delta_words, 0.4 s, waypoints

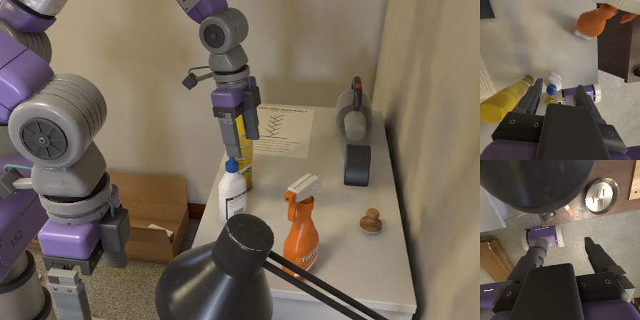R -166 439 406, 0 100 0, -16 0 -99, 94. L 5 503 853, 15 98 -9, -48 0 -87, 66. Camera 1572, 0 54 84, 100 0 0

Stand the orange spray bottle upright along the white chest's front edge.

R right 0 L right 50 up 29 near 62 ccw 30
